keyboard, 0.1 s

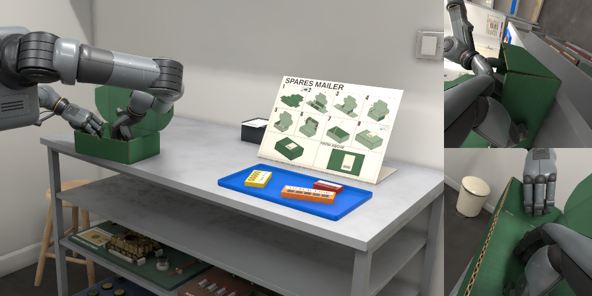R -320 487 1649, 4 100 -3, -68 5 73, 44, tips 17 17 124, 26 78 125, 6 77 124, -15 77 121. L -442 466 1740, 47 77 43, -79 15 59, 14, tips 17 -32 122, 25 -63 124, 6 -61 123, -14 -59 121. Base. Camera 1307, 1 28 96, 100 -2 0

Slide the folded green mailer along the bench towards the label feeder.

R> z4 index 0 -1 0 L> a1 f3 i1 q2 j2 x14 thumb -1 2 1 index 1 -2 1
